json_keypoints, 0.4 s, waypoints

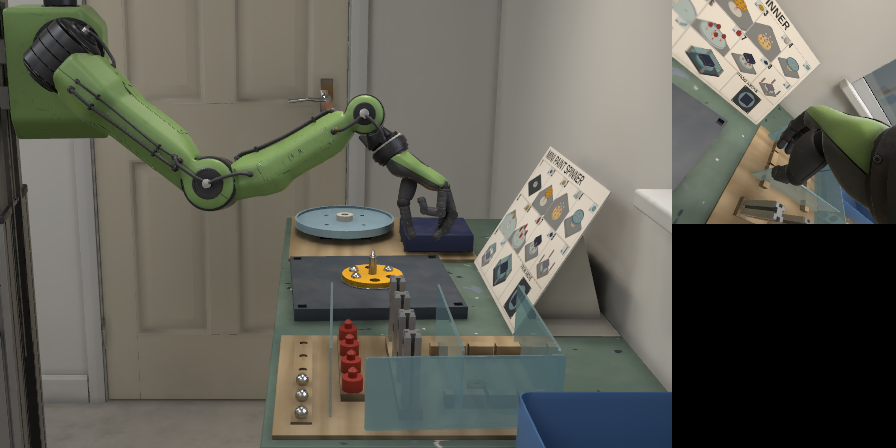R 675 -357 195, -4 -24 -97, 98 -19 0, 27, tips 15 26 125, 23 68 126, 6 68 126, -10 40 66. Base. Camera 298 -1845 627, 14 95 -27, 99 -15 1
{"arm": {"points": [680.4, -328.6, 311.1, 652.1, -352.6, 194.5, 698.3, -361.4, 194.6], "thumb": [14.7, 25.8, 124.7], "index": [23.3, 68.2, 125.9], "middle": [6.4, 67.5, 125.7], "ring": [-9.8, 40.3, 66.0]}, "base": [0.0, 0.0, 0.000]}

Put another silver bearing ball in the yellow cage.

{"arm": {"points": [606.0, -408.6, 304.1, 576.4, -408.6, 185.4, 614.1, -437.2, 185.4], "thumb": [14.9, 26.4, 124.8], "index": [23.3, 68.1, 125.9], "middle": [6.5, 67.5, 125.7], "ring": [-9.6, 40.0, 65.7]}, "base": [0.0, 0.0, 0.001]}
